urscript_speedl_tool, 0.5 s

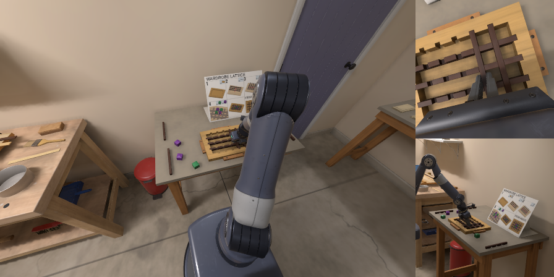R 170 628 559, -10 92 38, 97 0 26, 11. Base. Camera 654, 0 73 68, 100 0 0

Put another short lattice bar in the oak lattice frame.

speedl(in_tool([0.002, 0.002, -0.002, -0.01, 0.00, 0.00]), a=5)
rq_move(194)
set_base([0.000, 0.000, 0.000])
